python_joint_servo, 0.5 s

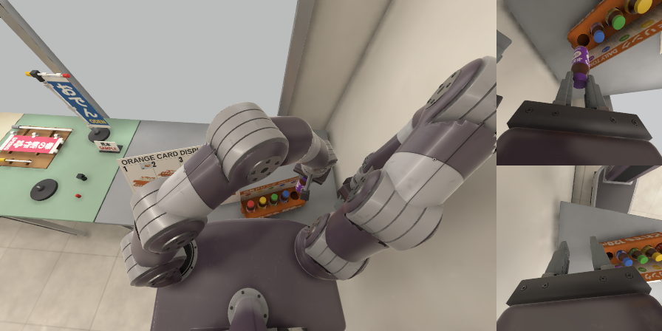R joints 41 14 19 137 -16 17 -40, 207 -343 210, -13 2 -99, -24 97 5, 41. L joints -62 31 15 94 -16 28 42, 305 -222 248, 22 -15 -96, 56 83 0, 25. Torso joints 823. Base. Camera 7 -5 862, 50 -2 -87, -4 -100 0
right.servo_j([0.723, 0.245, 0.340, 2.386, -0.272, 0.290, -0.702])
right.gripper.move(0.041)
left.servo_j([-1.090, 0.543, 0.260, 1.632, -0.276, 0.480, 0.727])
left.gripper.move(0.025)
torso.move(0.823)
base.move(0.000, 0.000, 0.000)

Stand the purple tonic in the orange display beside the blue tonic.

right.servo_j([0.723, 0.244, 0.340, 2.386, -0.271, 0.290, -0.701])
left.servo_j([-1.085, 0.665, 0.340, 1.589, -0.364, 0.319, 0.780])
left.gripper.move(0.012)
